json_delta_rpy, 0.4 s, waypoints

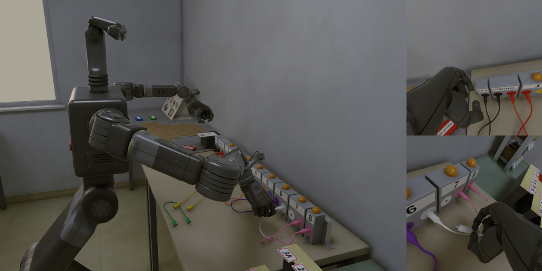R 509 -249 52, 20 12 -97, 29 -95 -6, 0, tips 17 37 106, 20 53 108, 7 45 63, -10 43 56, -22 42 51. L 552 482 192, 11 -30 -95, -94 -34 0, 12, tips 17 -28 107, 18 -66 107, 6 -44 74, -10 -40 66, -21 -39 60. Base. Camera -9 -1104 652, 31 90 -30, 95 -32 1

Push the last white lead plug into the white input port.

{"right": {"position": {"x": 16.5, "y": -17.2, "z": -19.2}, "rotation": {"roll": 0.1, "pitch": 0.8, "yaw": -16.8}, "thumb": {"thumb_x": 0.2, "thumb_y": 4.1, "thumb_z": -2.1}, "index": {"index_x": -0.6, "index_y": -4.1, "index_z": -2.2}, "middle": {"middle_x": 0.0, "middle_y": 0.0, "middle_z": 2.0}, "ring": {"ring_x": 0.0, "ring_y": -1.0, "ring_z": 1.3}, "little": {"little_x": 0.9, "little_y": -1.3, "little_z": 1.2}}, "left": {"position": {"x": 0.2, "y": 0.0, "z": 0.5}, "thumb": {"thumb_x": 0.1, "thumb_y": -0.3, "thumb_z": 0.1}, "index": {"index_x": 0.0, "index_y": 0.1, "index_z": 0.0}, "middle": {"middle_x": -0.7, "middle_y": 0.0, "middle_z": -0.1}, "ring": {"ring_x": -0.1, "ring_y": -0.1, "ring_z": -0.5}, "little": {"little_x": 0.2, "little_y": 0.0, "little_z": 0.1}}, "base": {"forward": 0.1, "left": 0.0, "turn_left": 0.0}}
